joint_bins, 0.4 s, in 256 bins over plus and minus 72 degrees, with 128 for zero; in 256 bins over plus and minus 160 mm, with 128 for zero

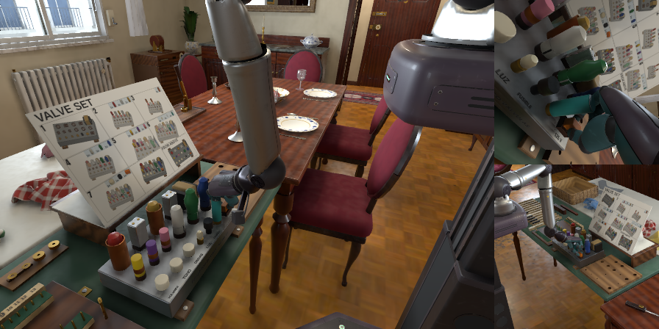R joints -26 92 -9 100 38 -52 -18, 471 3 91, 12 -44 -89, 99 7 10, 1, tips 14 36 124, 16 59 125, 7 45 63, -10 43 56, -22 42 51. Torso joints 967. Base. Camera 183 541 558, 34 -81 -49, -92 -40 2

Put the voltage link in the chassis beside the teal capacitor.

128 128 128 128 128 128 128 0 125 115 138 125 142 139 128 128 128 128 128 128 128 128 128 128 128 128 128
